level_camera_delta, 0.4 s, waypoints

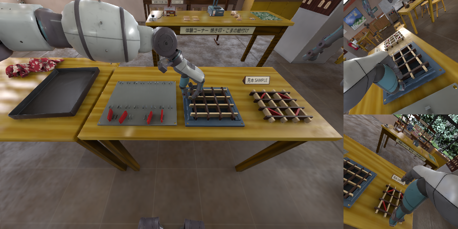R 465 181 322, 0 100 0, 4 0 100, 119, tips 21 -14 152, 30 130 154, 6 130 155. L 88 374 409, 1 100 1, -100 1 0, 4, tips 21 -41 154, 24 -75 155, 9 -54 92. Base. Head 3 52. Camera 422, 0 79 61, 100 0 0

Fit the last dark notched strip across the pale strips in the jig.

R500500501t500500500i500500500m500500500 L478487485500497500499t500500500i500501500m500500500 B500500500
